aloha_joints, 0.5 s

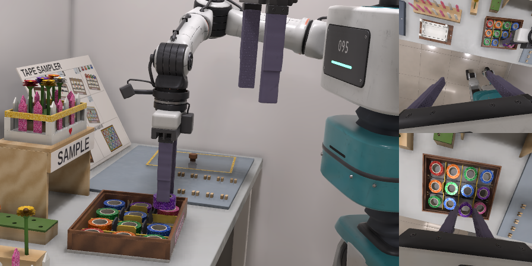R joints 100 27 -108 101 96 -75 86, 442 -96 82, 0 0 -100, -24 -97 0, 42. L joints 137 46 -103 112 -52 98 -114, 345 188 336, 0 0 -100, 0 -100 0, 128. Torso joints 399. Camera 557 1064 458, -15 -97 -21, -99 14 6
[2.398, 0.800, -1.794, 1.961, -0.903, 1.714, -1.995, 1.00, 1.743, 0.472, -1.890, 1.763, 1.678, -1.307, 1.494, 0.33, 0.399]

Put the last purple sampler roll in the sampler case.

[2.398, 0.800, -1.794, 1.961, -0.902, 1.713, -1.995, 1.00, 1.721, 0.466, -1.898, 1.759, 1.655, -1.291, 1.500, 0.29, 0.399]
